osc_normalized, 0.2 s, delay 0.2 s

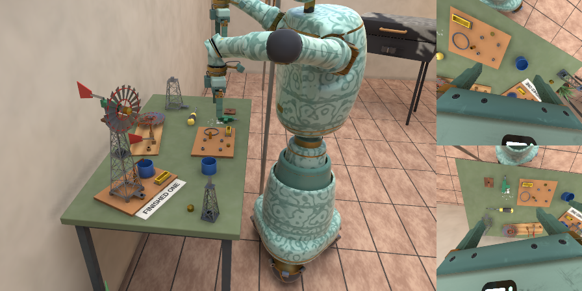R 380 -161 396, 0 0 -100, 0 100 0, 110. L 458 143 230, -1 1 -100, 11 99 0, 110. Base. Camera 688 1228 729, -18 -84 -51, -98 21 0

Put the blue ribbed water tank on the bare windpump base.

[0.000, 0.000, 0.000, 0.000, 0.000, 0.000, -1.00, 0.000, 0.000, 0.000, 0.000, 0.000, 0.000, -1.00, 0.065, -0.033, 0.061]
